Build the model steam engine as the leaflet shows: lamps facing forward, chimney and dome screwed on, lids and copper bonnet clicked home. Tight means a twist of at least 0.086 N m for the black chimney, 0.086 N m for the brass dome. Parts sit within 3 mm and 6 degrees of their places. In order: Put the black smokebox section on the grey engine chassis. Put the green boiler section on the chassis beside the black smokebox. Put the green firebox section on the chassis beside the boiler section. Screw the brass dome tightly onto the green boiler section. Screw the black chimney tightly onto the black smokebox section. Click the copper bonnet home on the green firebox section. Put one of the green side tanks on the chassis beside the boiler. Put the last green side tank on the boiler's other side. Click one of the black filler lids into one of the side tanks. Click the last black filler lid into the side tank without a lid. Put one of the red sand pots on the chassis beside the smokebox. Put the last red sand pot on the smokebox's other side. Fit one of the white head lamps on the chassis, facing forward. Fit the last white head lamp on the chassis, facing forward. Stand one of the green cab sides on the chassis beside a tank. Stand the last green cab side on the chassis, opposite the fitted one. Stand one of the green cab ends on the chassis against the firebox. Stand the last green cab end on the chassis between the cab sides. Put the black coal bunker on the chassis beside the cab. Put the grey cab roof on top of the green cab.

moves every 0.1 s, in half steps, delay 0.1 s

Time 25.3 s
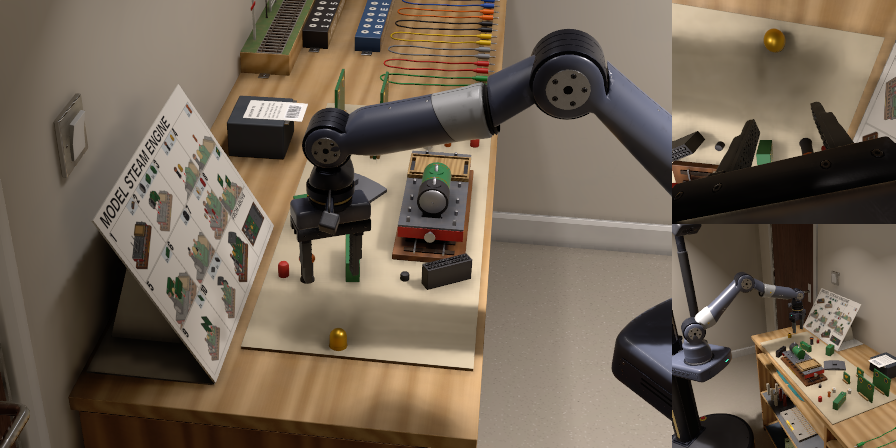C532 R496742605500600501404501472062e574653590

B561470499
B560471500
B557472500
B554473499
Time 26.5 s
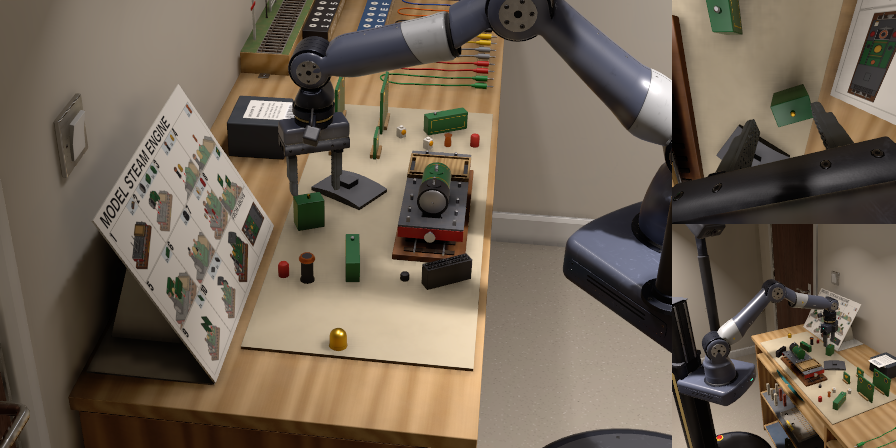C532 R489742665500600500404501472062e567653652

hold
hold
R492504501500498500500
R484512503500496500500
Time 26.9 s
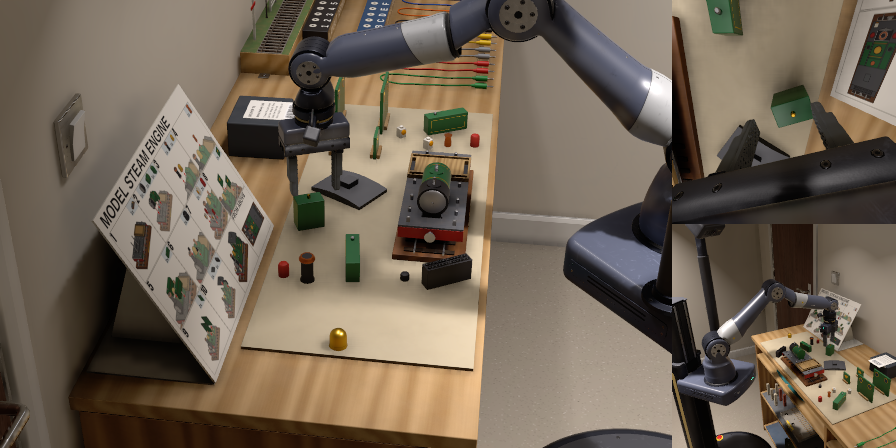C532 R488742665500600500404500471062e566654652

R488524502
R498530500
R502536500
R502534500
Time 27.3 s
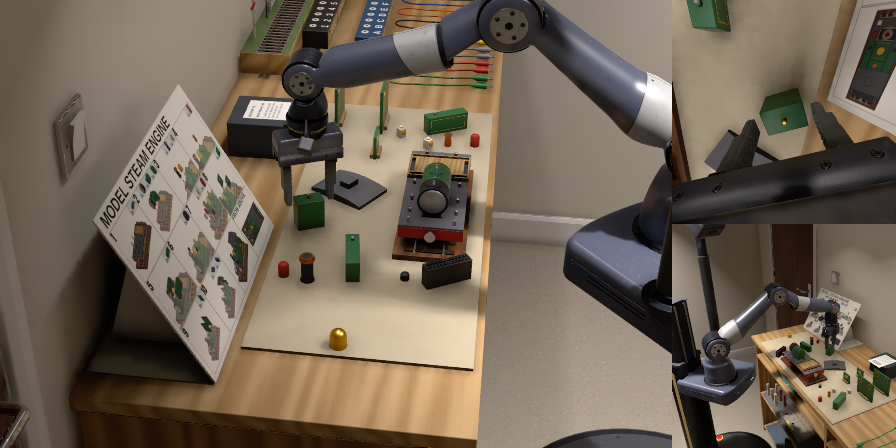C532 R486748665501600500405501470062e564657653

R504524499
R502510500
hold
R502498500
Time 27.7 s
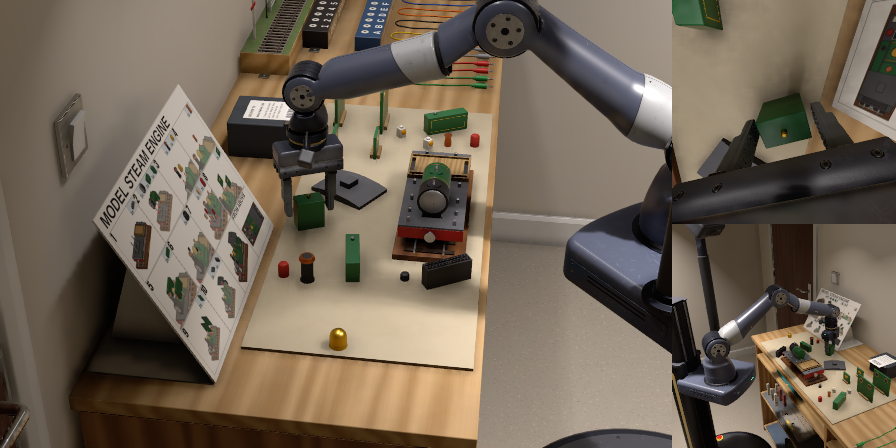C532 R486752665501600500405501470062e562660653

R504498499500500502460
R504498499500500502460
R502498500500500500460
R502498500500500500460
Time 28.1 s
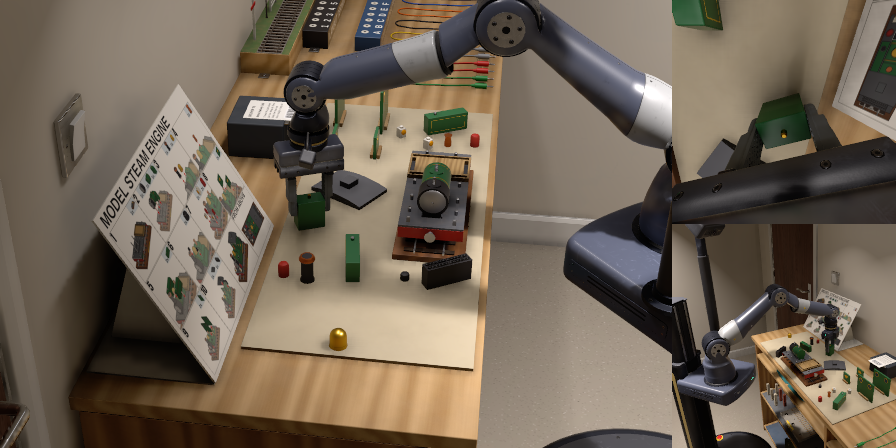C532 R486752665500600501405500470048e563659653

R502494502500500500490
R504472501500500500490
R511446502500502500490
R531424505500506500500
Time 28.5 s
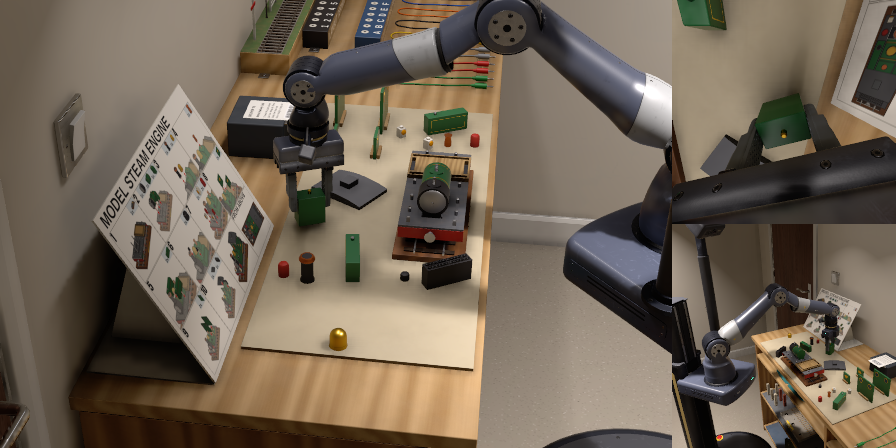C532 R487749665500600501404501470047e563658653

R550414509500510500500
R565418513500514500500
R574426515500518500500
R582432518500520500500
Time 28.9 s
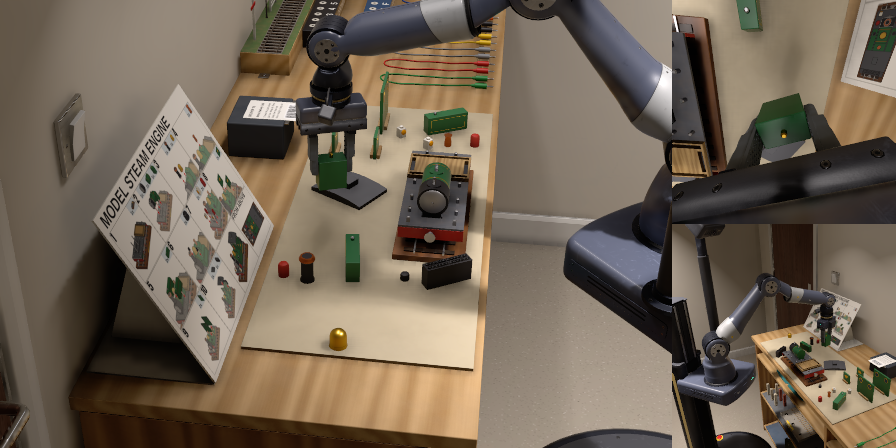C532 R500730668500600501402500481047e578640653

R587440519500520498500
R591448518500520498500
R595456519500520498500
R597466521500522498500
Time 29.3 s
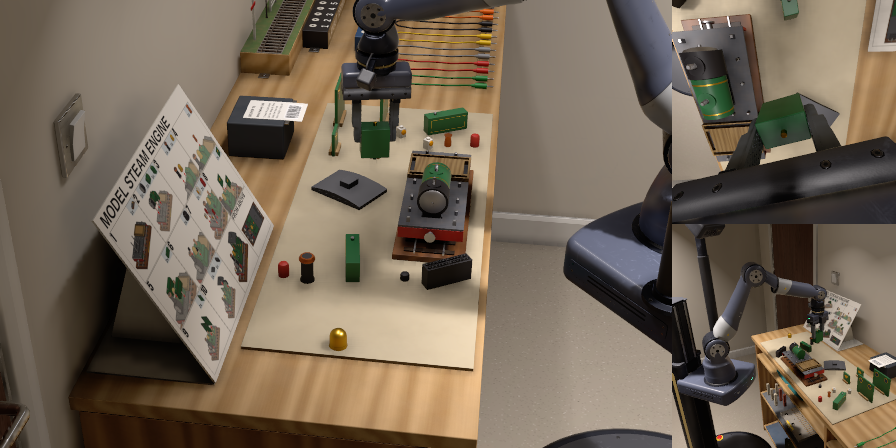C532 R519719672500600500400500496047e595627653

R600478523500524498500
R593502520500522498500
R580528516502518500500
R553554511502512500500
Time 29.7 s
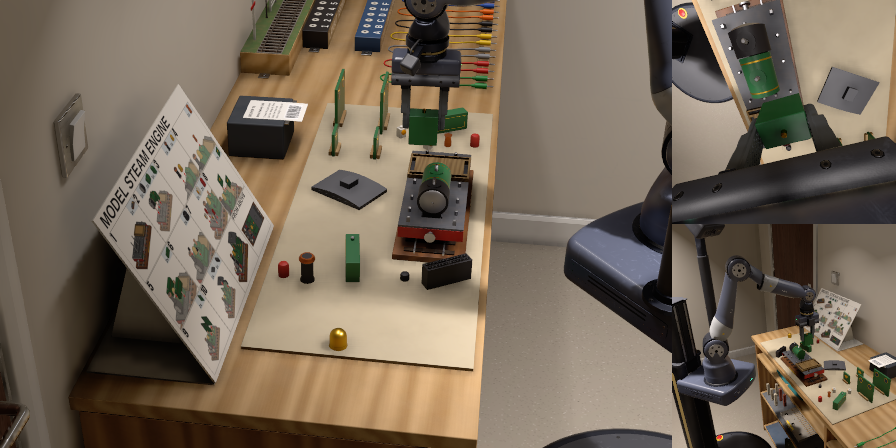C532 R537718675500600500401500511047e607621652

R530570507
R511566504500502498500
R502546502
R502524500
